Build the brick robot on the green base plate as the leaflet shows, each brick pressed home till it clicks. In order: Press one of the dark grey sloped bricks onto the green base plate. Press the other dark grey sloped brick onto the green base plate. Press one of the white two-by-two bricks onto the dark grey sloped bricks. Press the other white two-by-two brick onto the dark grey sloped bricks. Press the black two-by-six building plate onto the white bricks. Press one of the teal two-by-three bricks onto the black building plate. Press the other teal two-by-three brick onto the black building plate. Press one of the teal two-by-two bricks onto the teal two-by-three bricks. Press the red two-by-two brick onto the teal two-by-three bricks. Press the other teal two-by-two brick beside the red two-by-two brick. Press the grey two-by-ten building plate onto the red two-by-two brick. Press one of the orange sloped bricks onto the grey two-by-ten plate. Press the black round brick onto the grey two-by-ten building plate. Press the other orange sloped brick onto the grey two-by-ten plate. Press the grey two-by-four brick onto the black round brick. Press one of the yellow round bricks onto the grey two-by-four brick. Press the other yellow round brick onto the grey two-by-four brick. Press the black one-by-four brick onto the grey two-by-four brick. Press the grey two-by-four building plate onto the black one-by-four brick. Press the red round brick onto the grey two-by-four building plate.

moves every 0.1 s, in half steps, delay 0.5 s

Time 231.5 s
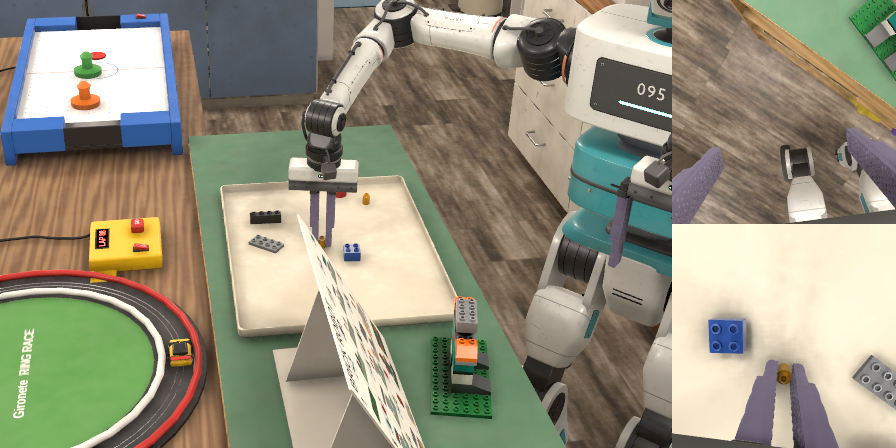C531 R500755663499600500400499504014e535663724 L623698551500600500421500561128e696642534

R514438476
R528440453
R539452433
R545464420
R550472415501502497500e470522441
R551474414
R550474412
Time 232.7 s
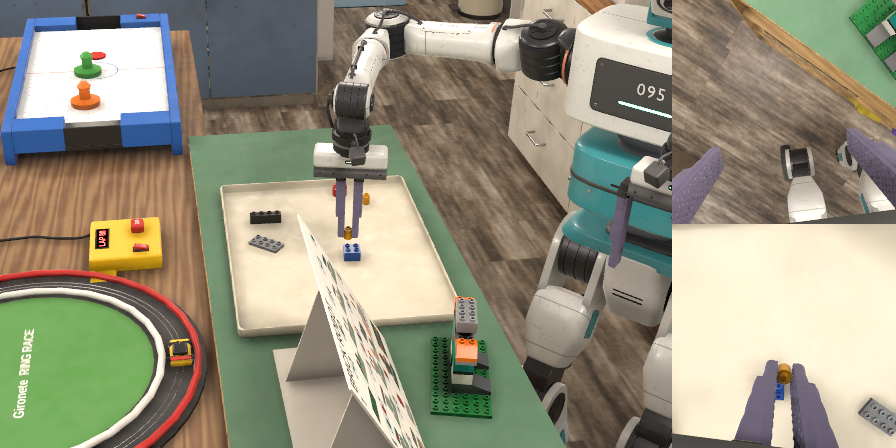C531 R513736639500600500400500505014e529667712 L623698551500600500421500561128e696642534

R551476414
R551476414
R550474415498502501500
R550476415
R549476413
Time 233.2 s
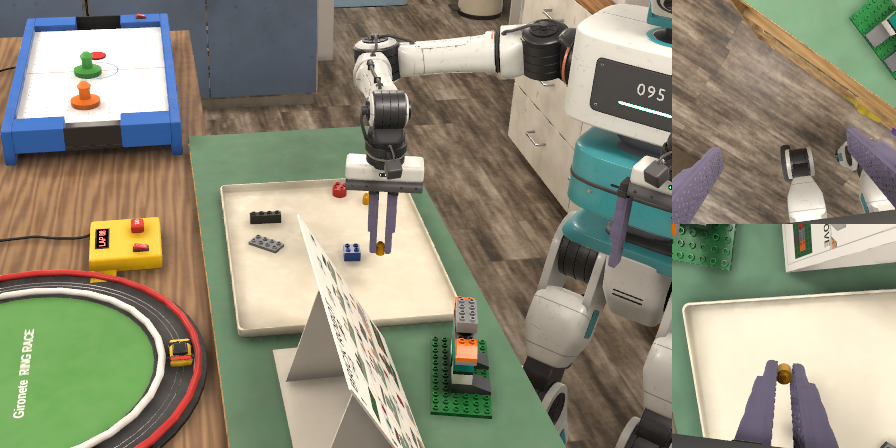C531 R525730618500600501400500506014e524671690 L623698551500600500421500561128e696642534

R549476413e529482411
R550476415e531464419
R547478419497502499500e534462424
R542482426
R537490436
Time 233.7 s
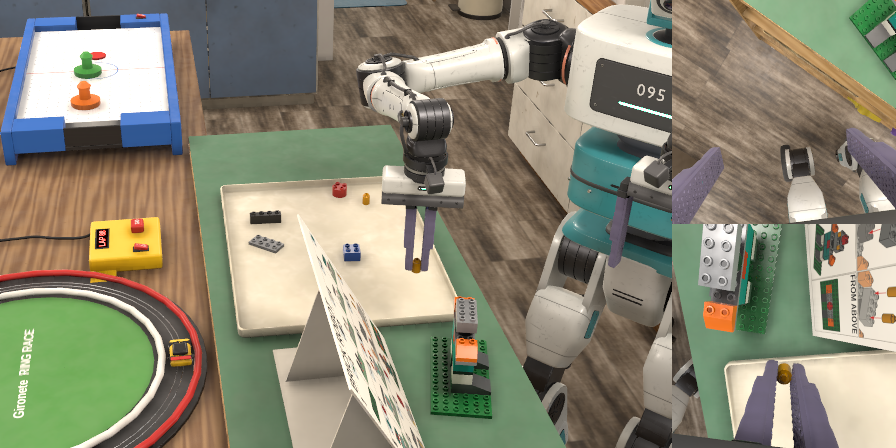C531 R541722592500600501400500507014e526671663 L623698551500600500421500561128e696642534

R530500448498500501500
R522510459
R512518477
R505522492
R500514500
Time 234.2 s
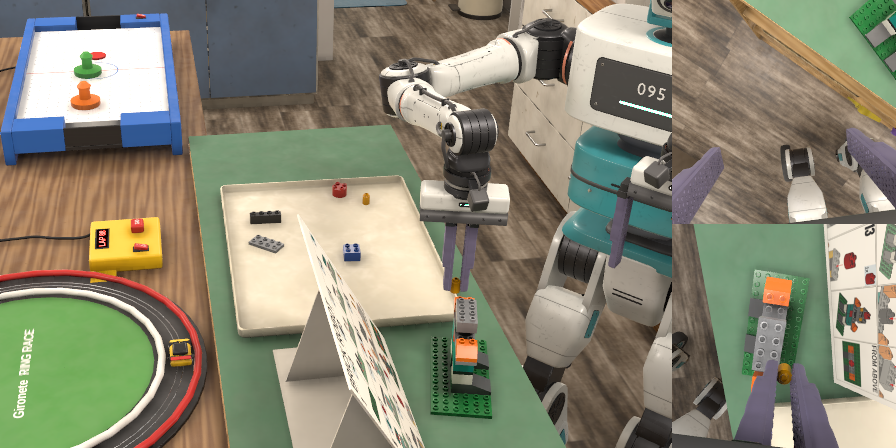C531 R553717569500600501400500508014e536664640 L623699551500600500421500561128e696642534

R498504501500502500500
R500500500
hold
hold
R501506502
